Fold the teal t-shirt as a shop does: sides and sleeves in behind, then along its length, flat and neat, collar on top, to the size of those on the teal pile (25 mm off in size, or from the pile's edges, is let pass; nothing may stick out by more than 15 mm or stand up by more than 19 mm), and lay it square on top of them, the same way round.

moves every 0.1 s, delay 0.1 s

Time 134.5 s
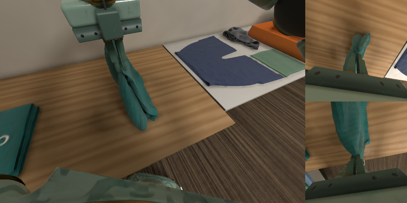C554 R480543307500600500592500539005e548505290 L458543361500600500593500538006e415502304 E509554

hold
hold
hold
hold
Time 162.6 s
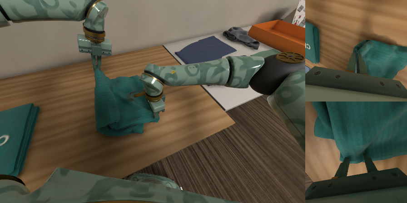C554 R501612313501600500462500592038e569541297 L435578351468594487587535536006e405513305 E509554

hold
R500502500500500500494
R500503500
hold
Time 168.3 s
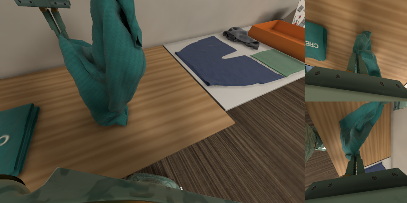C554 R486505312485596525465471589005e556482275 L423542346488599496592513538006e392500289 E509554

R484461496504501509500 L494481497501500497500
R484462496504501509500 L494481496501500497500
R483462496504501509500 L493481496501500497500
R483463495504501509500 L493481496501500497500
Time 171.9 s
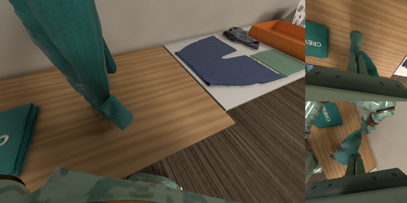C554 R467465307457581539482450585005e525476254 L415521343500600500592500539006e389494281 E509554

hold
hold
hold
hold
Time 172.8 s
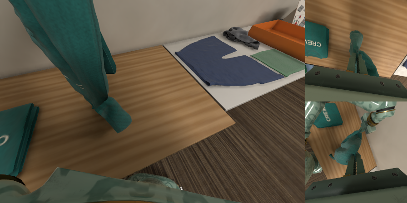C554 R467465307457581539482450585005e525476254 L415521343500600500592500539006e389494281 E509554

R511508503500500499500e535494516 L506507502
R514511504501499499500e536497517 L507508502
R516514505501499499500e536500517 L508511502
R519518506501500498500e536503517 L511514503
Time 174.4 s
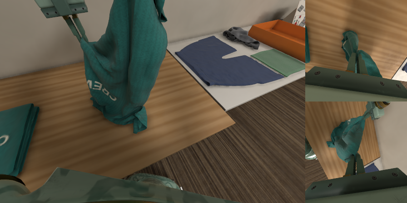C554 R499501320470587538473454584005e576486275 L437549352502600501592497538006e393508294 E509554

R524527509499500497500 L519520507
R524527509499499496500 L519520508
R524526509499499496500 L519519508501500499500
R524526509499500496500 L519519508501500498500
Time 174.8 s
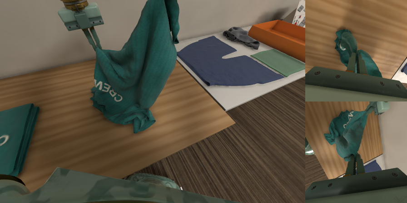C554 R510513324474589537470457585005e584492277 L446558355504600502592496538006e397512299 E509554

R524526509499500496500 L519519507
R525526509498500496500 L520520507501500498500
R525526509498500496500 L520520508501500498500
R525526509499500496500 L520520508501500498500
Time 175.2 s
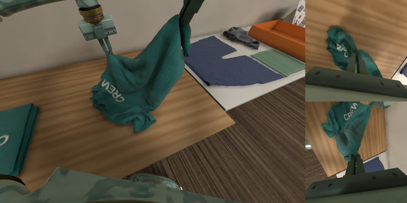C554 R520525328479592535467460586005e592498277 L454567359506600503592494538006e402517304 E509554

R523523508499500496500 L518517507
R521521507499500497500 L517515506501500498500
R517517506499500497500 L514513506
R514514505499500497500 L512511504
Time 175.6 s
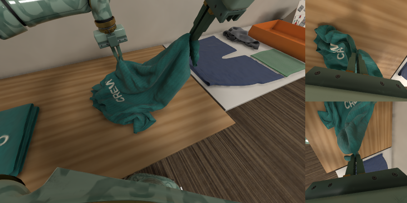C554 R530536332484593533465464586005e598503277 L462575362508600503592491538006e407521308 E509554

R511510504 L508508503
R508507502 L506506502
R504503501500500499500 L503502501
hold
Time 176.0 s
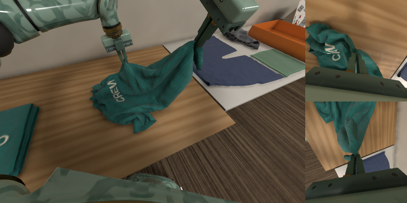C554 R535541333486594532464465587005e600505276 L466579364509600504592491538006e410524310 E509554

hold
R500499499 L500499499
hold
hold
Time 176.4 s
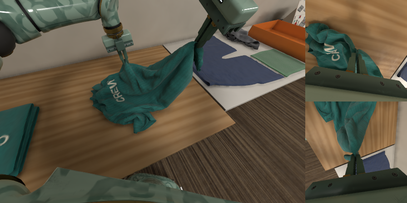C554 R536541334487594532464466587005e600505276 L466579364509600504592491538006e411524310 E509554

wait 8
R503500500 L503500500500500499500
R508501501500500498500 L506502502501500498500
R513502503500500497500 L511504503501500498500
R517503505500500496500 L514505504501500498500
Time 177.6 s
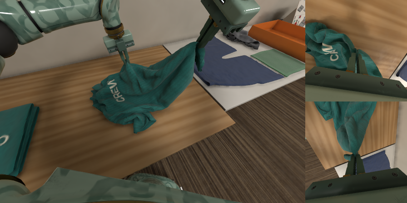C554 R538542334489594532464466587005e601505276 L468580364510599504592489538006e411524310 E509554

R521504506500500496500 L518506505501500497500
R524505506501500495500 L519506505502500496500
R525505506501500495500 L520506505502500496500
R525504506501500494500 L520506505502500496500
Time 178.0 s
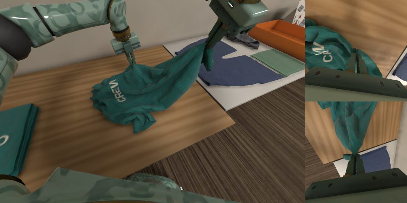C554 R547544337495595532462468587005e603505274 L476583367514599506591484538006e415527312 E509554

R524505506500500494500 L521506505502500496500
R524505506500500495500 L521506505502500497500
R525505506501500495500 L520505504501500497500
R525505506501500495500 L521505504501500497500
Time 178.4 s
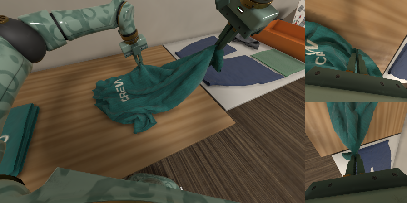C554 R558546340502595532459471587005e606506272 L485586369519598508591479537006e421530314 E509554

R524504506501500494500 L521505504502500497500
R524504506500500494500 L521505504502500497500
R524504506500501495500 L521504504501500496500
R525505506501501495500 L520503504501500497500
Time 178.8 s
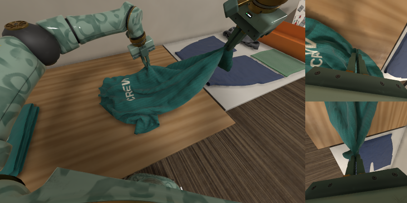C554 R568549343509594533457474587005e609506270 L494588371523597510590475537006e428533315 E509554

R522504505501500495500 L519504503502500497500
R519503504500500496500 L517503502
R514502503500500497500 L512501502501500498500
R510502501500500497500 L509501501
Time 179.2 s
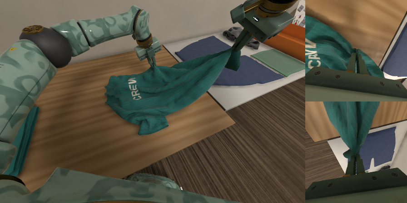C554 R577551345515593533456476587005e610507268 L502590372527596511589471536006e434535316 E509554

R505500500 L504500500
hold
hold
hold
hold
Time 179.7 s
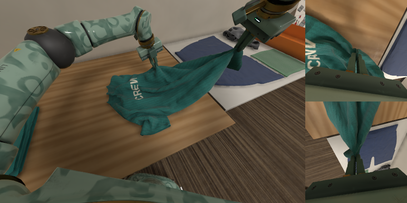C554 R579551345517593533456477587005e611507268 L503590373527596511588470536006e436536316 E509554

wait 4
L500499499500500500503
L500499499500500500524
L499498499
L498496499500500499507
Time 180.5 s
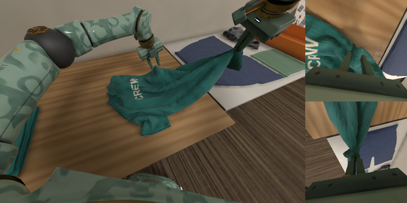C554 R579551345517593533456477587005e611507268 L503590373527596511588471536030e436535316 E509554

L497492498500498500500
L496487496500496501505
L495482494499494501500
L494477491498493501503
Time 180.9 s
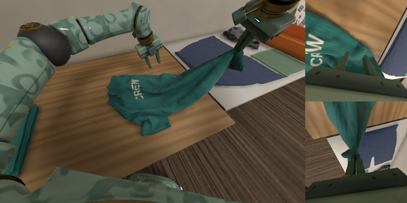C554 R579551345517593533456477587005e611507268 L502586372526596512587471540042e434534316 E509554

L493480488498492502500
L493486487497491502500
L493493487497489502500
L493497487496486503503
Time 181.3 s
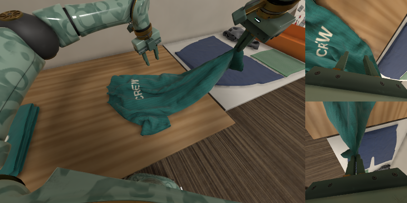C554 R579551345517593533456477587005e611507268 L499579367523597512582474552045e430528315 E509554

L493498485496485503500
L493498484496485503500
L492499482496485503500
L492499481496485503503
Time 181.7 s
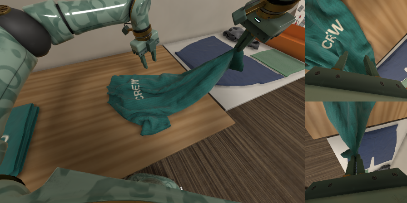C554 R579551345517593533456477587005e611507268 L496578361516598511569481570048e427526315 E509554

L493498481496485503500
L493498479496485503500
L493499478496485503500
L492499477496485504503
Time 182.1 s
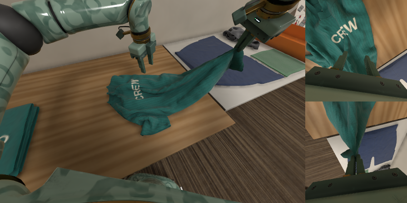C554 R579551345517593533456477587005e611507268 L493578352510599509552487585051e423525314 E509554

L492499476496485504500
L493499474496485503500
L493499474496485503500
L493499474496486503500
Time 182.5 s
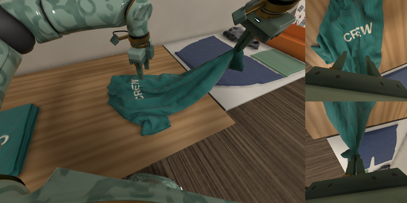C554 R579551345517593533456477587005e611507268 L490578342503600505532494595054e420523313 E509554

L494500477496488502500
L496500483497491501500
L497500490498495501500
L499499495
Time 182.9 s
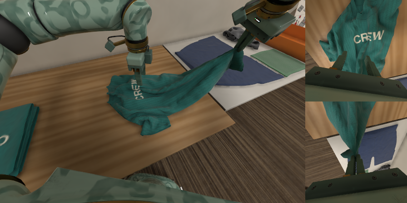C554 R579551345517593533456477587005e611507268 L487578334500600501516499599054e418524312 E509554

hold
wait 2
R500500499
R501500498 B500499502
R502499497500501500500 B500498503
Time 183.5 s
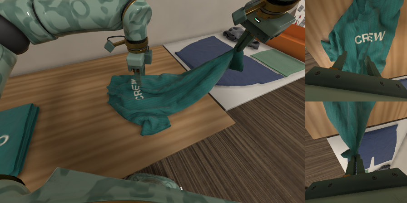C554 R579551345517593533456477587005e611507268 L487578333500600500516500599054e418523312 E509554

R503499496 B500498505
R504499495500501500500 B500497507
R504499495500502500500 B501496508
R505499494500502500500 B501496510
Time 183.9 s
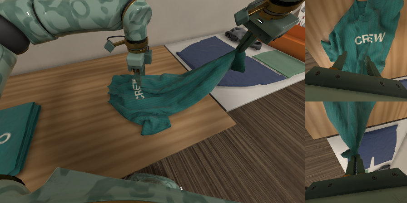C554 R581551344517593533457477587005e612507267 L487578333500600500516500599054e418523313 E509554

R506500493500502500500 L500500500 B501495511
R506499492500503500500 B500494513
R507498491500503500500 B500494514
R508499490500503500500 B501493515
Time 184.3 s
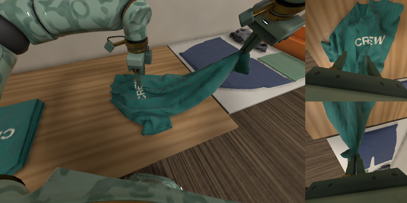C554 R583551341518593533461477589005e614507264 L487578333500600500516500599054e418523313 E509554

R508499489500503500500 B501492516
R509500488499503500500 B501492518
R510499487500504500500 B501492519
R509499487500504499500 B501491520
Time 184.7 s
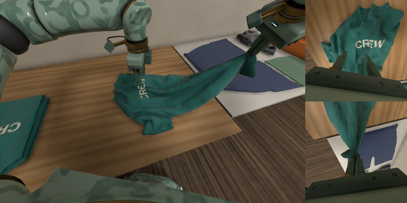C554 R587551336520593531465477591005e617507260 L487578333500600500516500599054e418524313 E509554

R510499487500504499500 B501490521
R510500485500504500500 B502490522
R510499484500505500500 B502490523
R509499485499505500500 B501490523
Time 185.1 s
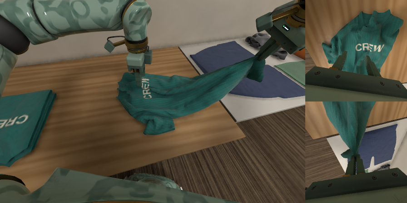C554 R591551330522593531471476593005e620508255 L487578333500600500516500599054e418524313 E509554

R510499484499505500500 B501489524
R510499483500505500500 B501489525
R510499483500505500500 B501489525
R509500482499505500500 B502489525
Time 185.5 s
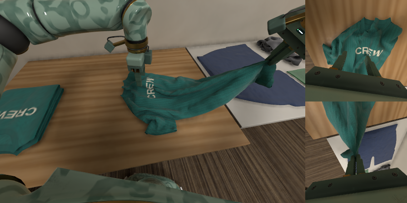C554 R595551324524593529478476595005e623509250 L487578333500600500516500599054e418524313 E509554

R509499482500505500500 B502489524
R509500483500505500500 B501489525
R508499482499505499500 B501489525
R507498481499505499500 B502489525
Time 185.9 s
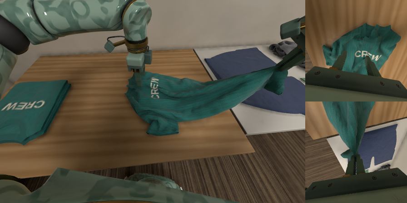C554 R599551316526593527485476596005e626510244 L487578333500600500516500599054e418523313 E509554

R508499483500505500500 B502489524
R508500483500504500500 B501489524
R507500482500504500500 B501489523
R506499482500505500500 B501490522
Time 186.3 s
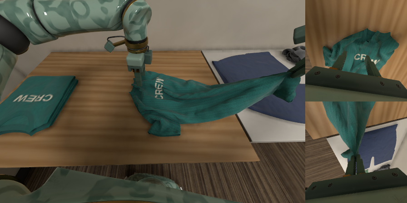C554 R602551309528593525492477597005e628512238 L487578333500600500516500599054e418524313 E509554

R505499484499505500500 B501490522
R505499485499504500500 B501491521
R505499485500503500500 B501491519
R504499485500504500500 B501491518
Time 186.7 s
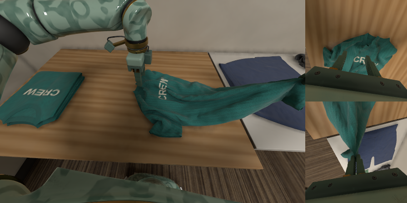C554 R604551302529593523498477597005e630513233 L487578333500600500516500599054e418524313 E509554

R504500486500504499500 B501492518
R504500488500503499500 B501493517
R502499489499503500500 B501493515
R502499489499503500500 B501494514
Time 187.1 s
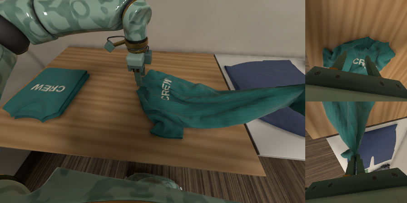C554 R606551297531593521503476597005e632516229 L487578333500600500516500599054e418524313 E509554

R503499490500502500500 B501495512
R502499491500502500500 B501495511
R501499492 B500495510
R501500494500501500500 B500496508
